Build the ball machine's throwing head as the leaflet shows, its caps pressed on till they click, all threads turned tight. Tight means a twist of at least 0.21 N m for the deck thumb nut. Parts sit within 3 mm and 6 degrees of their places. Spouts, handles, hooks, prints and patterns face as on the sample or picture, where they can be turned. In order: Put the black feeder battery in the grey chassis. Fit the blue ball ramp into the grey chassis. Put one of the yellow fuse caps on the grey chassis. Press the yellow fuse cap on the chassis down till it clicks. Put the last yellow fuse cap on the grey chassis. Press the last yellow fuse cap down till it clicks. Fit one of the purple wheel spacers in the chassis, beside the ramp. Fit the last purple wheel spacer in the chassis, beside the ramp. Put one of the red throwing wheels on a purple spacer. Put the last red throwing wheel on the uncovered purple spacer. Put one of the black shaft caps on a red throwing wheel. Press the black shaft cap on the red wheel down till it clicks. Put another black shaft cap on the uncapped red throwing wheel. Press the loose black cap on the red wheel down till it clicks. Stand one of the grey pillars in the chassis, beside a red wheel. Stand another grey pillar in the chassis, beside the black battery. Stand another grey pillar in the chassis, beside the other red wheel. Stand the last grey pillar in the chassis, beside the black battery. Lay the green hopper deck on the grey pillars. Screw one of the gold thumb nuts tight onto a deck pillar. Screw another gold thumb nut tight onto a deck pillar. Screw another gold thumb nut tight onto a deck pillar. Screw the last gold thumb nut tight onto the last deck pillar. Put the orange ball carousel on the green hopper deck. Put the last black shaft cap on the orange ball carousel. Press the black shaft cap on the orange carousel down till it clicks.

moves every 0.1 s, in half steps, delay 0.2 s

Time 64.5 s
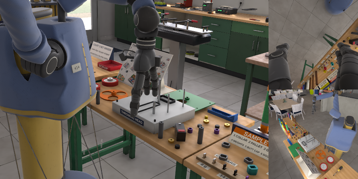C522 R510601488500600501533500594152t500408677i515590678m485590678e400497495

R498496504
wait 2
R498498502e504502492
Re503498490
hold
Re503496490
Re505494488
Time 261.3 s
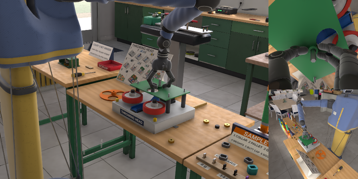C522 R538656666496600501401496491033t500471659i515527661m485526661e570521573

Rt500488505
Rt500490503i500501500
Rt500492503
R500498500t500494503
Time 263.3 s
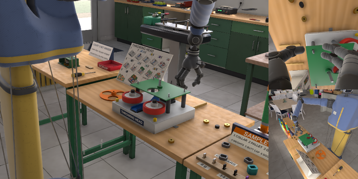C522 R581650646497600501420498439050t500463660i515535661m485535661e565513552

R572566468500474496500
R560578468500476496500
R551584475500480496500
R539586482500484496500
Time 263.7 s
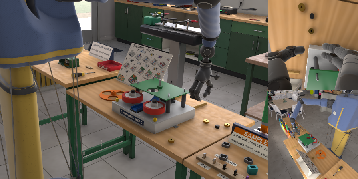C522 R598667639498600500435499424050t500463660i515535661m485535661e565518555

R521580489500490496500e501562516
R510568493
R500548496
R496528500502500498500
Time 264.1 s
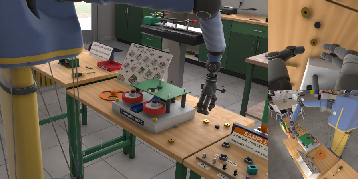C522 R603682636499600499440499420050t500463660i515535661m485535661e566529558

R496510502
hold
hold
R496514500t500501499i500498499m500499499
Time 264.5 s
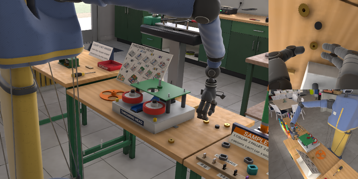C522 R603686636500600500440500420050t500463660i515535661m485535661e566531559

R496530500t500510499i500490499m500490499
R496538500t500512499i500488499m500488499
R498532500500500498500i500489499m500489499
R498520498t500511500i500488500m500488500
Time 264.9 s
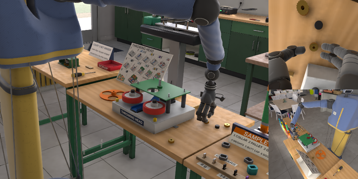C522 R603691637499600500440500420035t500471659i515528661m485528661e566534561

R498508500t500500499i500499499m500499499
Rt500505496i500496497m500495497
Rt500510493i500492495m500493495
Rt500513493i500489495m500490495
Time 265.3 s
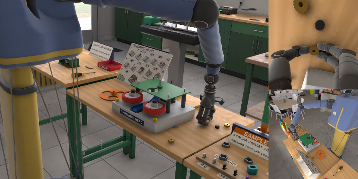C522 R603695636500600500440500420020t500478657i515521659m485520659e566536562

hold
Rt500510497i500490497m500491497
hold
hold
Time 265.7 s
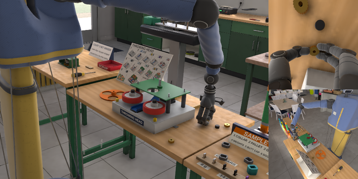C522 R603695636500600500440500420017t500480656i515519659m485519658e566536562

hold
R496476500
R496452500t500509496i500491496m500492497
R496422502t500509495
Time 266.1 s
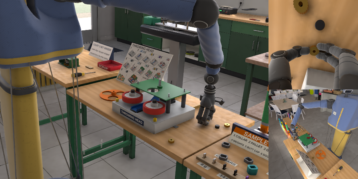C522 R603694636500600500440500420017t500480657i515519659m485518659e566535561

R494402504500498500500e499452476
R488390509500496500500t500510495i500490495m500491496e499446478
R482388509500494500500t500512494i500489495m500489495e499448480
R473390516498490502500i500488494
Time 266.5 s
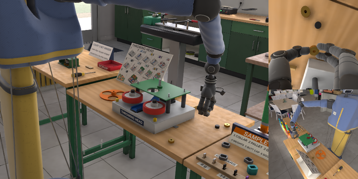C522 R602673637501600500441501419016t500480657i515519659m485518659e565525555

R465396522498488502500t500514493i500487494m500488494
R448408533498482502500
R432424540498474502500
R419446549500468502500t500513494m500488495e505474518
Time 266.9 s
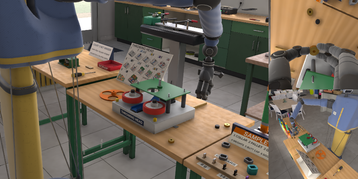C522 R595654641501600500449501414016t500480657i515518659m485518659e564516550

R413466553500466500500
R417484551498468500500
R430494542498474502500t500512494i500489495m500489495
R455506527500484502500
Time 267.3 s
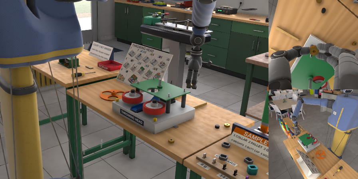C522 R579647651501600500470500405016t500480658i515518659m485518659e566511555

R477512511500492502500
R490510503
Rt500512495m500490495
Rt500508497i500492497m500492497
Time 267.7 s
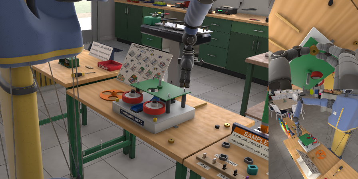C522 R573649655500600500477500403016t500480658i515518659m485518659e567513559

Ri500493497m500493497
hold
R496500500t500508496
R496502500
R496504500
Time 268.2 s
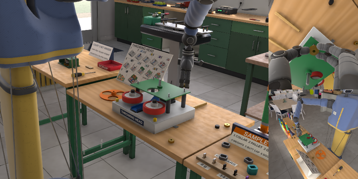C522 R573649655500600500477500403017t500479658i515519660m485518660e567513559

R498506500
R498508500
R498508500
R496508500
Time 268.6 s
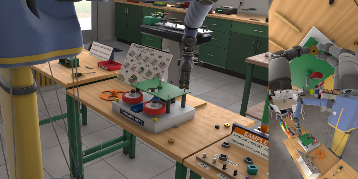C522 R573651655500600500477500403017t500479658i515519660m485518660e567514560

R496508500
R496508500
R498508500
R498508500
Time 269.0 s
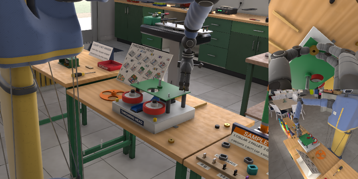C522 R572654655500600500477500403017t500479658i515519660m485518660e567515560

R496506500e502502502
R496502500e500498504
hold
hold
